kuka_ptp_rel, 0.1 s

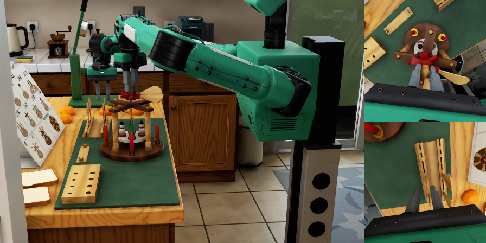R joints 96 41 -87 87 -86 96 137, 655 -242 136, 0 1 -100, 100 0 0, 24. L joints 113 18 -93 93 112 -93 30, 545 3 235, 1 1 -100, -72 -70 -1, 20. Torso joints 648. Base. Camera 528 1628 632, -9 -95 -30, -100 10 1

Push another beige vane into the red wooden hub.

L: GRIP(9.6)
